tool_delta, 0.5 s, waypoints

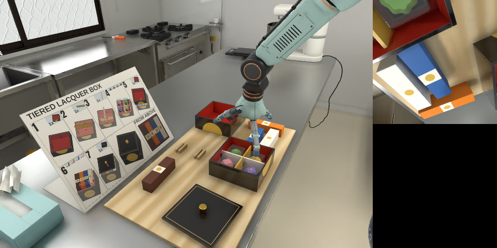R 182 479 757, -1 98 19, -7 -19 98, 142, tips 0 -109 127, 95 55 129, -96 56 129. Base. Camera 553, -2 50 87, 100 4 0

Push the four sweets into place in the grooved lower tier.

R495501510502500500500t500500500i500500500m500500500 B500500500
